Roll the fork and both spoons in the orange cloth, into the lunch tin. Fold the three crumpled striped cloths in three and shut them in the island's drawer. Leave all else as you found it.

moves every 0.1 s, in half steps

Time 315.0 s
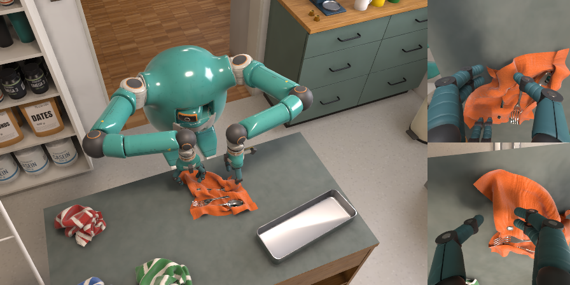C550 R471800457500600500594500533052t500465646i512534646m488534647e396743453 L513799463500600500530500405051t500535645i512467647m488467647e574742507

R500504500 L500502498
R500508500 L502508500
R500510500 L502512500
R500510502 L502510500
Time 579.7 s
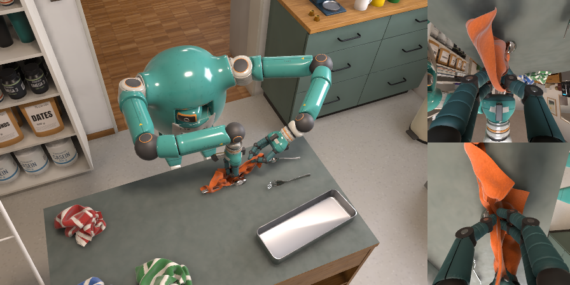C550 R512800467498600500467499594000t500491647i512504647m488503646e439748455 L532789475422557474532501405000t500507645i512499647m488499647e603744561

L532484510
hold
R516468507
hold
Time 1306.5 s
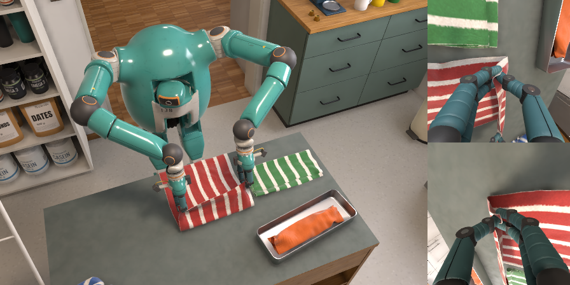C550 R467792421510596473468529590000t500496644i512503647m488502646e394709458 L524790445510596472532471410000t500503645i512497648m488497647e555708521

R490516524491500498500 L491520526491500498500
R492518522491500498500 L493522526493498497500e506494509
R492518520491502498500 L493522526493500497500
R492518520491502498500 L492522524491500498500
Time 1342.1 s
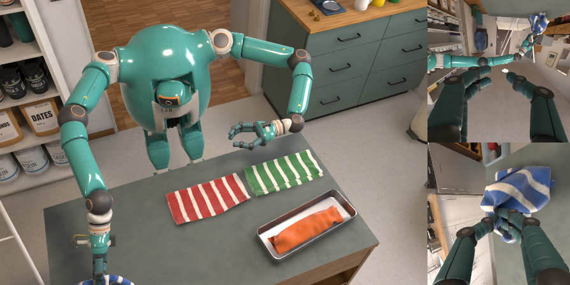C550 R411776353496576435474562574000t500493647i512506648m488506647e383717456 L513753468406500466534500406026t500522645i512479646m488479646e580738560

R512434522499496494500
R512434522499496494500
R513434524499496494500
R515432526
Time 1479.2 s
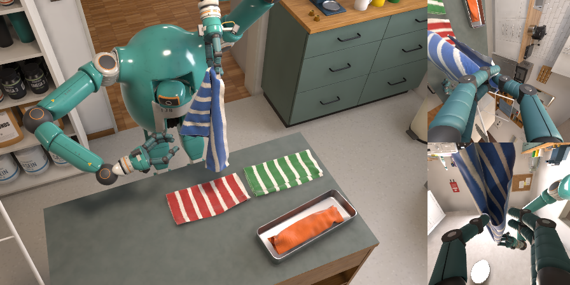C550 R459745455589483542457500590032t500475646i512524646m488524647e346730468 L497675466512564424521423439000t500496642i512494649m488495647e544661557

hold
hold
hold
hold
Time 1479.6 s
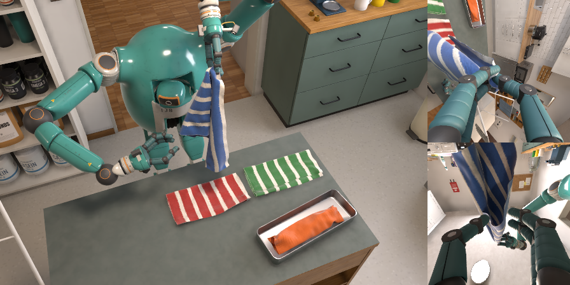C550 R459745455589483542457500590032t500475646i512524646m488524647e346730468 L497675466512564424521424439000t500495642i512494649m488495647e544661557

hold
hold
hold
hold
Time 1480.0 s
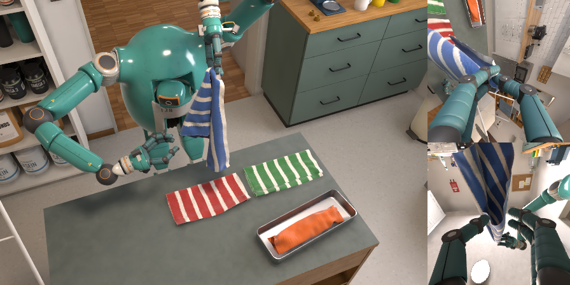C550 R459745455589483542457500590032t500475646i512524646m488524647e346730468 L497675466512564424521424439000t500495642i512494649m488495647e544661557

hold
hold
hold
hold
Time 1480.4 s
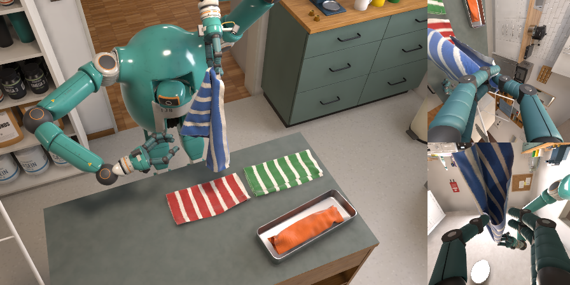C550 R459745455589483542457500590032t500475646i512524646m488524647e346730468 L497675466512564424521424439000t500495642i512494649m488495647e544661557

hold
hold
hold
hold
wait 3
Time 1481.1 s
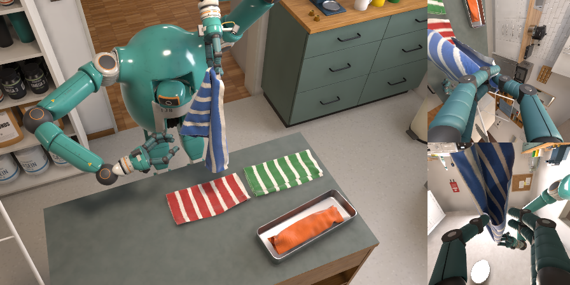C550 R459745455589483542457500590032t500475646i512524646m488524647e346730468 L497675466512564424521424439000t500495642i512494649m488495647e544661557

hold
hold
hold
hold
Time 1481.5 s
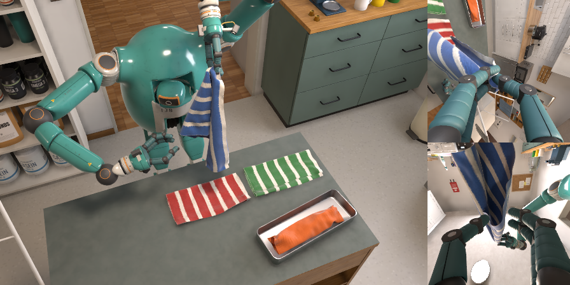C550 R459745455589483542457500590032t500475646i512524646m488524647e346730468 L497675466512564424521424439000t500495642i512494649m488495647e544661557

hold
hold
hold
hold
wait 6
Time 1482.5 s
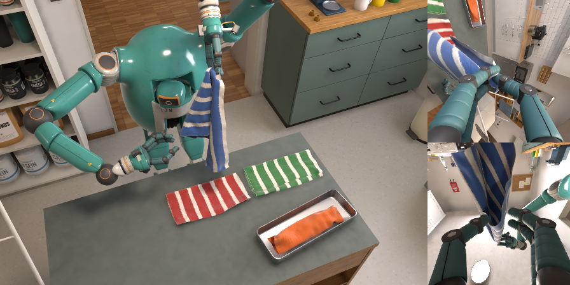C550 R459745455589483542457500590032t500475646i512524646m488524647e346730468 L497675466512564424521424439000t500495642i512494649m488495647e544661557

hold
hold
hold
hold
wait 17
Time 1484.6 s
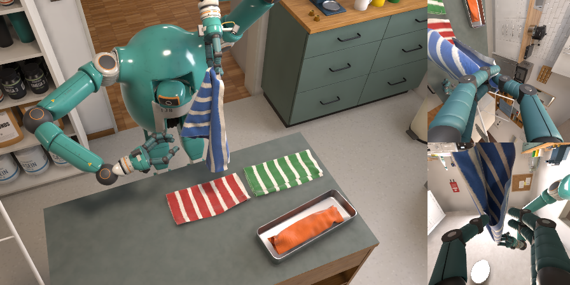C550 R459745455589483542457500590032t500475646i512524646m488524647e346730468 L497675466512564424521424439000t500495642i512494649m488495647e544661557

hold
hold
hold
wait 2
L500500502496508501500
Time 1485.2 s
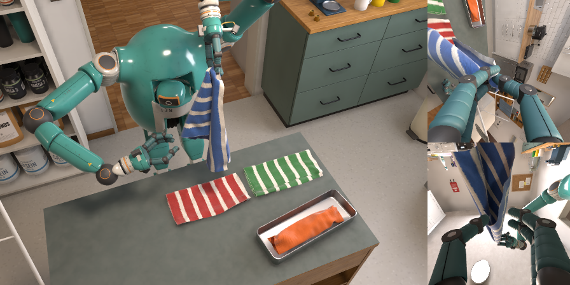C550 R459745455589483542457500590032t500475646i512524646m488524647e346730468 L497675466512564424521424439000t500495642i512494649m488495647e544661557

L502500502492518502500
L504502501490522500500
L502502502490522500500
L500502500492522502500
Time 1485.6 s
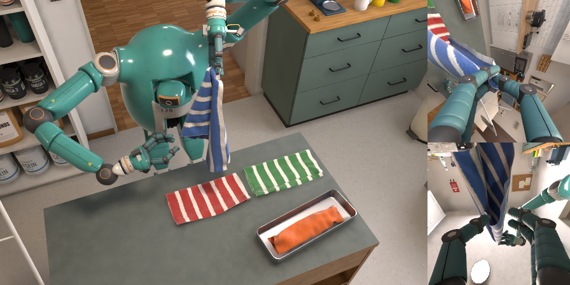C550 R459745455589483542457500590032t500475646i512524646m488524647e346730468 L497675466501559419512419442000t500496642i512494649m488495647e550665560

L500500500492522502500
L502500500492522500500
L502500502492522500500
L502502502490520500500
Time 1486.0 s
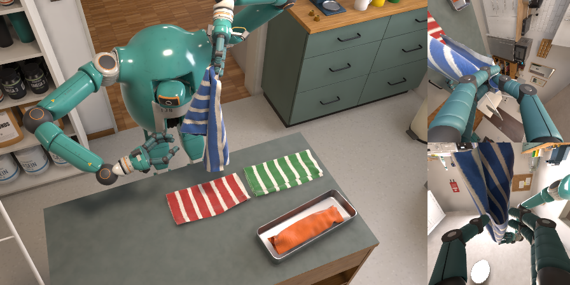C550 R459745455589483542457500590032t500475646i512524646m488524647e346730468 L497675466488554417503416446000t500496642i512494649m488495647e556670562

L502502500490520502500
L502500500492522502500
L502502500492522500500
L502500500490522500500
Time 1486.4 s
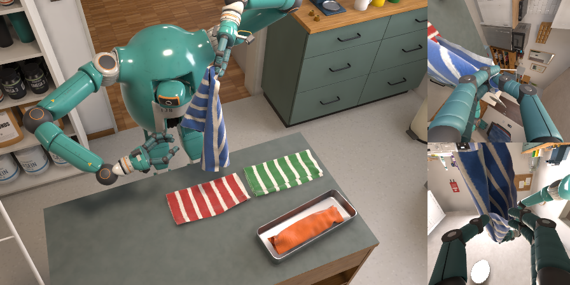C550 R459745455589483542457500590032t500475646i512524646m488524647e346730468 L497675466475548416495412452000t500496642i512494649m488495647e561675564

L502500500492522502500
L502500500492522502500
L502502500492522502500
L502502500493522503500
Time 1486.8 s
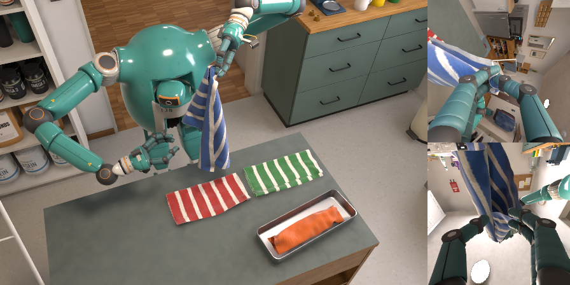C550 R459745455589483542457500590032t500475646i512524646m488524647e346730468 L497675466461542418488410459000t500496642i512494649m488495647e566680566

L502500500493522503500
L502500500493522503500
L502500500495522505500
L502500498495522505500
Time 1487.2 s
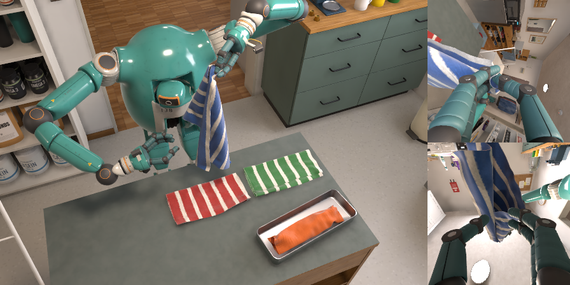C550 R459745455589483542457500590032t500475646i512524646m488524647e346730468 L497675466445536425485407466000t500496642i512494649m488495647e569687565

L502500498493522503500
L502502498493522503500
L502502500495522505500
L502502500495522505500
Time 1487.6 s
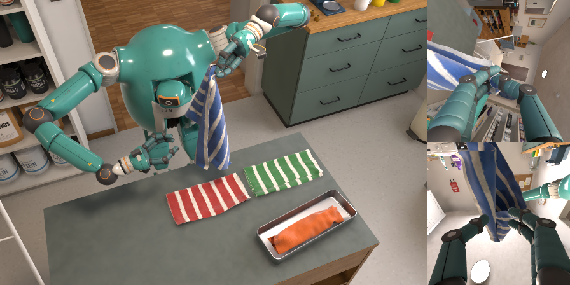C550 R459745455589483542457500590032t500475646i512524646m488524647e346730468 L497675466434532432483405473000t500496642i512494649m488495647e571691563

L502500498493522503500
hold
hold
L498500502500502500500
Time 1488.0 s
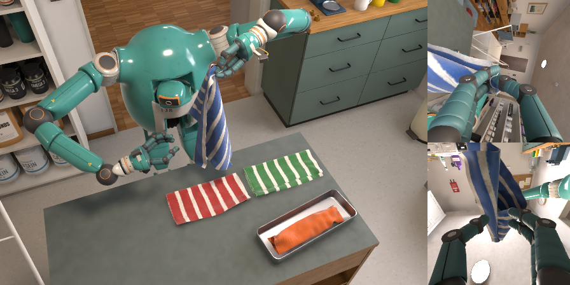C550 R459745455589483542457500590032t500475646i512524646m488524647e346730468 L497675466427528438482404478000t500496642i512494649m488495647e572694560

R500500500 Le498496502
hold
hold
hold
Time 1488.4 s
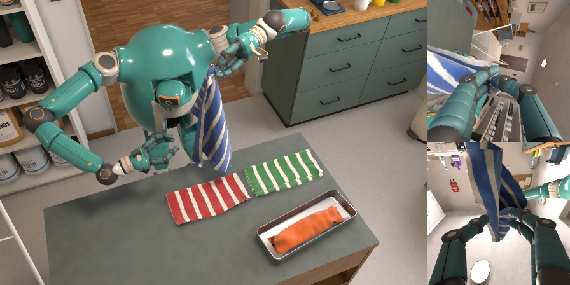C550 R459745455589483542457500590032t500475646i512524646m488524647e347730468 L497675466427529438482404478000t500496642i512494649m488495647e572693561

hold
L500498500
L500498500500502500500
L500500498496510503500
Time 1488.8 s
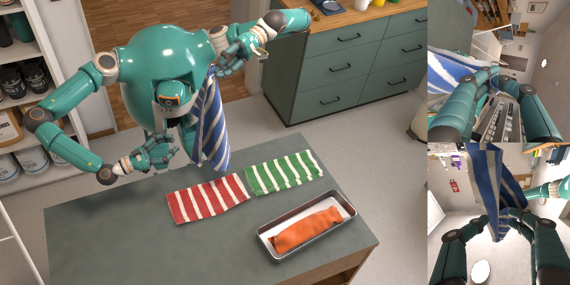C550 R459745455589483542457500590032t500475646i512524646m488524647e347730468 L497675466427529438482404478000t500496642i512494649m488495647e572694561

L502502498495518505500
L502502498495522505500
L502500498494520503500
L500500500496512501500
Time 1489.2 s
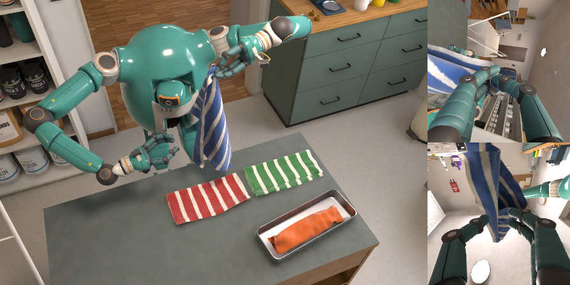C550 R459745455589483542457500590032t500475646i512524646m488524647e347730468 L497675466418524448482403484000t500496642i512494649m488495647e573698556

L498500500498504500500
hold
L500500500
hold
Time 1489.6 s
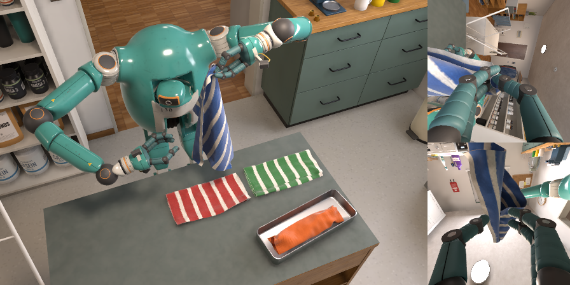C550 R459745455589483542457500590032t500475646i512524646m488524647e347730468 L497675466417523449482403485000t500496642i512494649m488495647e573699555

hold
hold
hold
hold
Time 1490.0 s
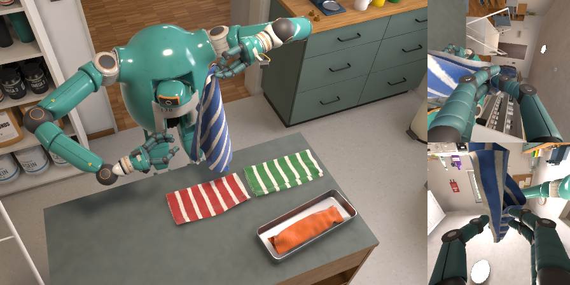C550 R459745455589483542457500590032t500475646i512524646m488524647e347730468 L497675466417523449482403485000t500496642i512494649m488495647e573699555

hold
hold
hold
hold
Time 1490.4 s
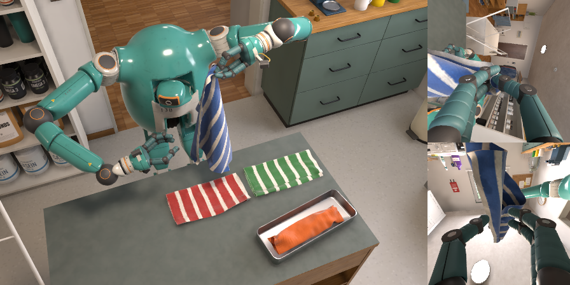C550 R459745455589483542457500590032t500475646i512524646m488524647e347730468 L497675466417523449482403485000t500496642i512494649m488495647e573699555

hold
hold
hold
hold
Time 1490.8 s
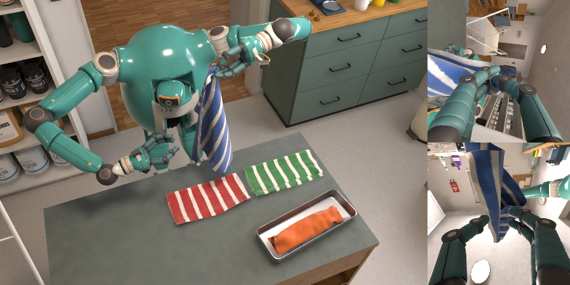C550 R459745455589483542457500590032t500475646i512524646m488524647e347730468 L497675466417523449482403485000t500496642i512494649m488495647e573699555

hold
hold
hold
hold
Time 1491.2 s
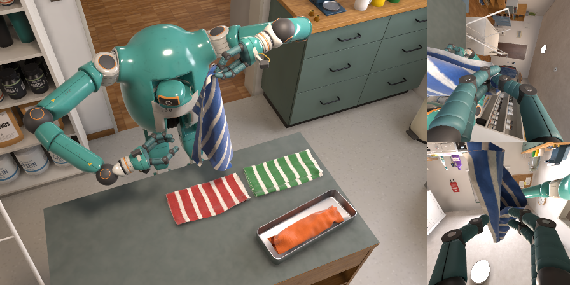C550 R459745455589483542457500590032t500475646i512524646m488524647e347730468 L497675466417523449482403485000t500496642i512494649m488495647e573699555

hold
hold
hold
hold
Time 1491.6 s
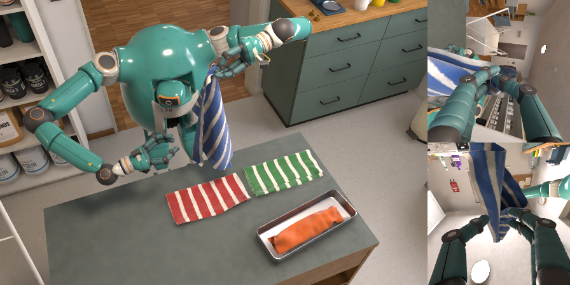C550 R459745455589483542457500590032t500475646i512524646m488524647e347730468 L497675466417523449482403485000t500496642i512494649m488495647e573699555

hold
hold
hold
hold
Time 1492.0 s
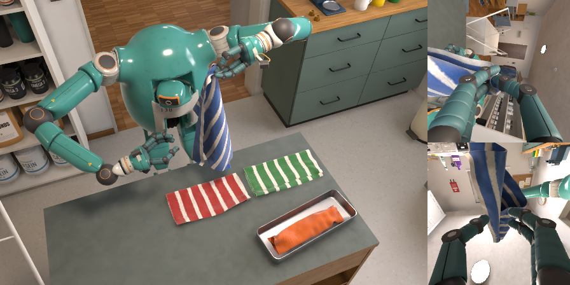C550 R459745455589483542457500590032t500475646i512524646m488524647e347730468 L497675466417523449482403485000t500496642i512494649m488495647e573699555

hold
hold
hold
hold
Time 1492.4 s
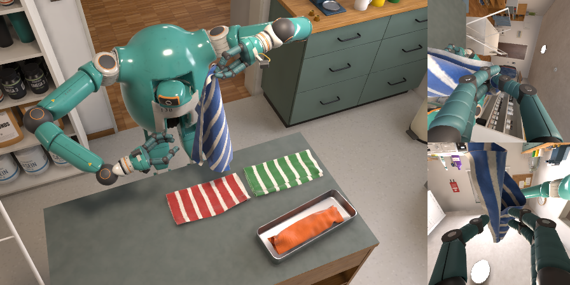C550 R459745455589483542457500590032t500475646i512524646m488524647e347730468 L497675466417523449482403485000t500496642i512494649m488495647e573699555

hold
hold
hold
hold
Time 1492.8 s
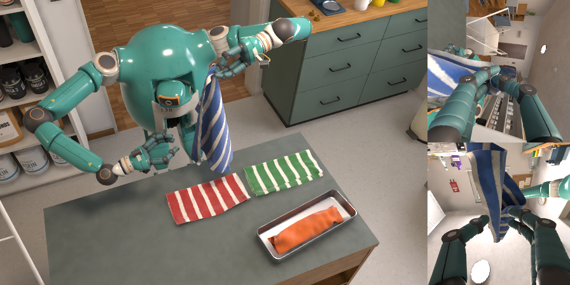C550 R459745455589483542457500590032t500475646i512524646m488524647e347730468 L497675466417523449482403485000t500496642i512494649m488495647e573699555

hold
hold
hold
hold
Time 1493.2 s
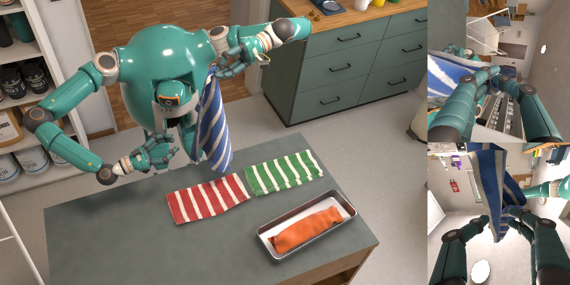C550 R459745455589483542457500590032t500475646i512524646m488524647e347730468 L497675466417523449482403485000t500496642i512494649m488495647e573699555

hold
hold
hold
hold
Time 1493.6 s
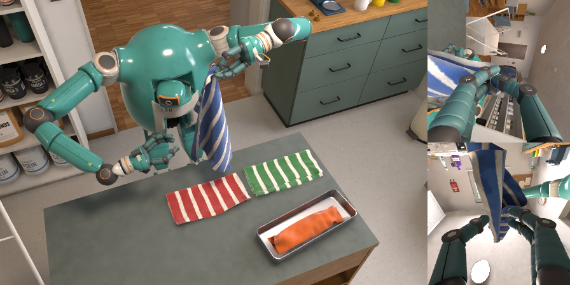C550 R459745455589483542457500590032t500475646i512524646m488524647e347730468 L497675466417523449482403485000t500496642i512494649m488495647e573699555

hold
hold
hold
hold
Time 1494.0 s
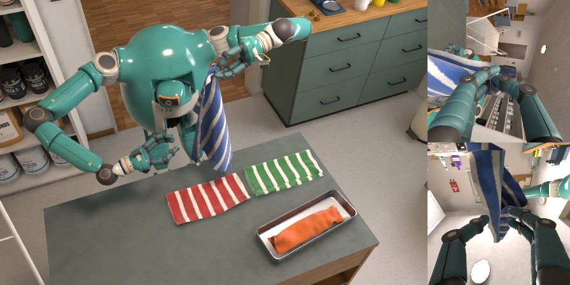C550 R459745455589483542457500590032t500475646i512524646m488524647e347730468 L497675466417523449482403485000t500496642i512494649m488495647e573699555

hold
hold
hold
hold
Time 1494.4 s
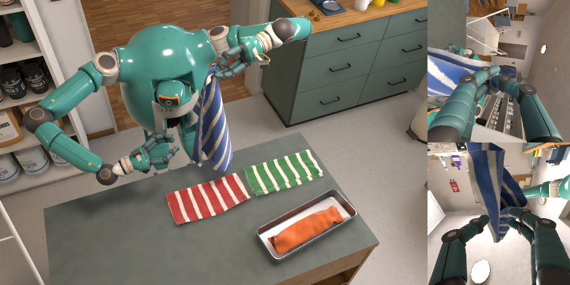C550 R459745455589483542457500590032t500475646i512524646m488524647e347730468 L497675466417523449482403485000t500496642i512494649m488495647e573699555

hold
hold
hold
hold
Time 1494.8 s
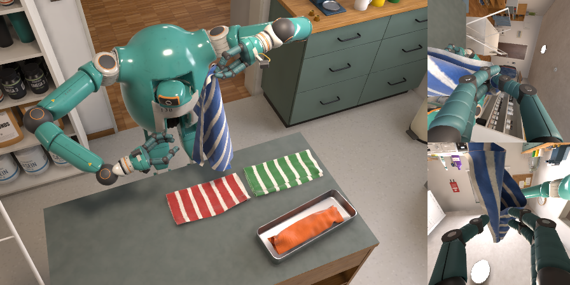C550 R459745455589483542457500590032t500475646i512524646m488524647e347730468 L497675466417523449482403485000t500496642i512494649m488495647e573699555

hold
hold
hold
hold
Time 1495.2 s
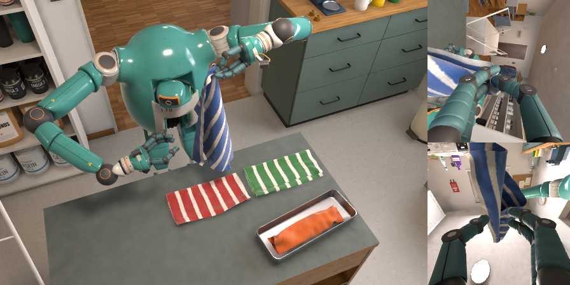C550 R459745455589483542457500590032t500475646i512524646m488524647e347730468 L497675466417523449482403485000t500496642i512494649m488495647e573699555

hold
hold
L500500500495494493500
L502500498489486486500
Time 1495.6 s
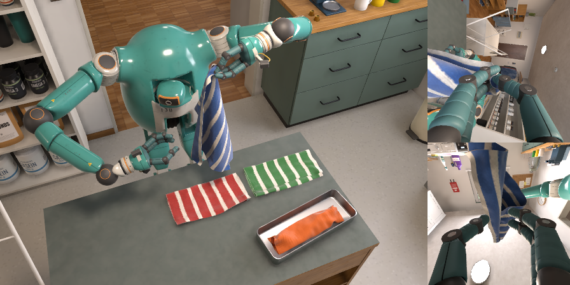C550 R459745455589483542457500590032t500475646i512524646m488524647e347730468 L497675466418524447480403486000t500496642i512494649m488495647e573698556

L502498498487484484500
L502498498489484484500
L502500498489484484500
L502500498487482484500
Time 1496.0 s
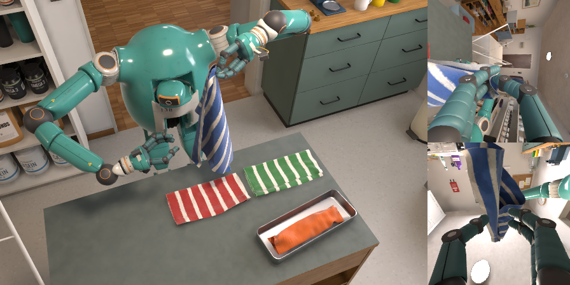C550 R459745455589483542457500590032t500475646i512524646m488524647e347730468 L498675465429528436470405492000t500496642i512495649m488495647e572694560

L502498498487482484500
L502498498487484484500
L501500496487484484500
L501502496487482484500
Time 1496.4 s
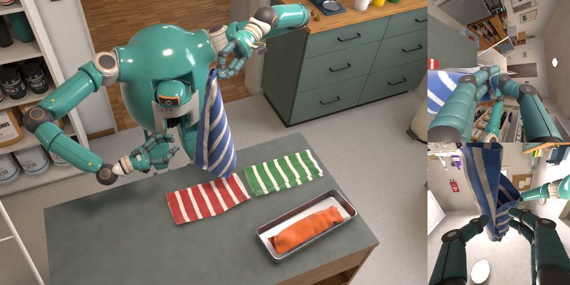C550 R459745455589483542457500590032t500475646i512524646m488524647e347730468 L499675464441529424459409497000t500496642i512495649m488494647e571690564

L501500496489482484500
L502500498489482484500
L502500498487484484500
L501500496487484484500
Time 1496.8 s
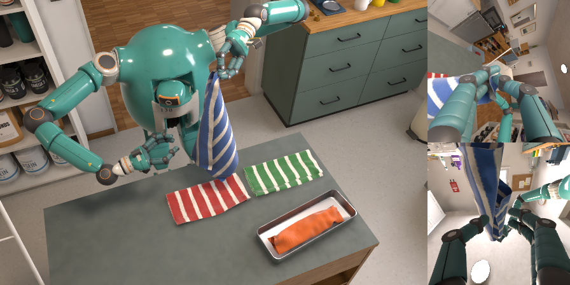C550 R459745455589483542457500590032t500475646i512524646m488524647e347730468 L499675463457527414448415499000t500495642i512494649m488494648e569686567

L501500496488482482500
L499500496488482482500e490480502
L501500496492486481500
L501498496498486478500
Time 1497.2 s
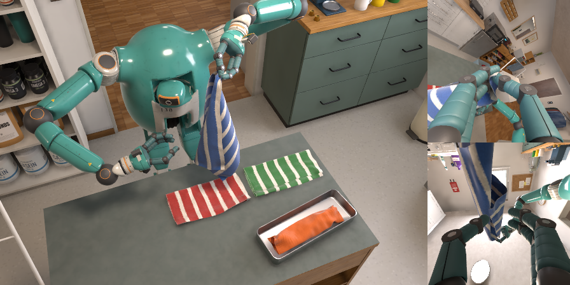C550 R459745455589483542457500590032t500475646i512524646m488524647e347730468 L500675462469526408438421499000t500495642i512494649m488494648e567683567

L503498493500486478500
L501498494499486476500
L501500496499488476500
L501498496500488478500
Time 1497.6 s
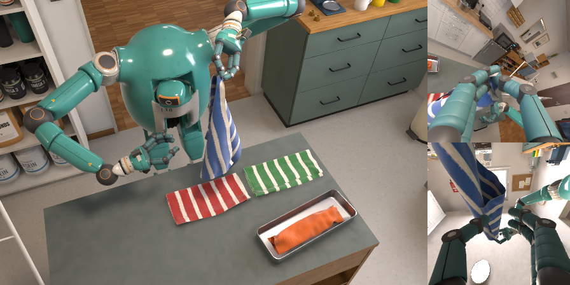C550 R459745455589483542457500590032t500475646i512524646m488524647e347730468 L501675461484530406426433492000t500495642i512494649m488494648e564679563

L501498496500486478500
L501498494499486476500e473474487
L501500494501486475500
L501500496502486477500
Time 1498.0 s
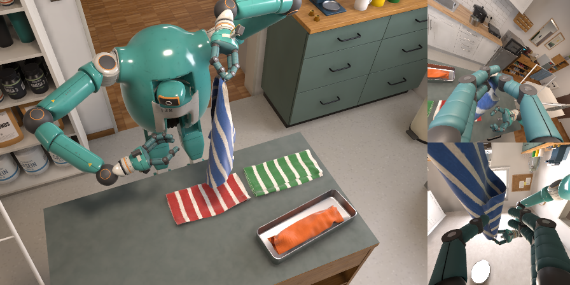C550 R459745455589483542457500590032t500475646i512524646m488524647e347731467 L501675459499532405417447483000t500495642i512494649m488494648e559674560

L499496496500488478500
L501500494500488478500
L501502496499492486500
L500500500
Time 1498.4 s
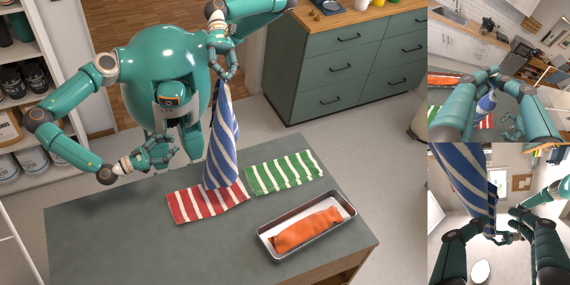C550 R459745455589483542457500590032t500475646i512524646m488524647e346730468 L502674458511531406412459476000t500496642i512494649m488494648e555670557

hold
hold
hold
hold
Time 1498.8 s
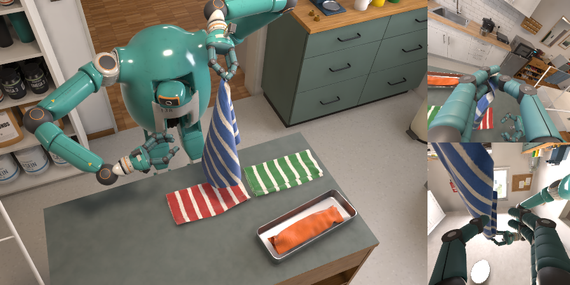C550 R459745455589483542457500590032t500475646i512524646m488524647e346730468 L502674459511531406412460477000t500496642i512494649m488494648e555670557

hold
L502500498500494490500
L503500493500490480500
L500500492502488477500
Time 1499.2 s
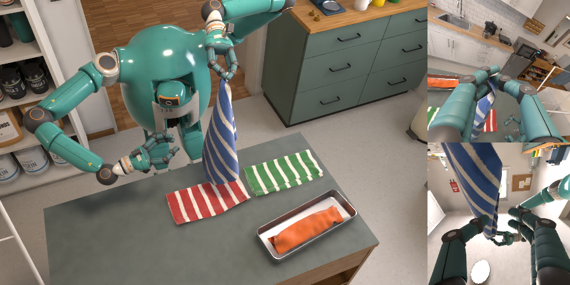C550 R459745455589483542457500590032t500475646i512524646m488524647e346730468 L502674458517530406410466473000t500496642i512494649m488494648e553669555

L501500494502486477500
L501498496499486476500
L501500496500488478500
L501500496500492488500
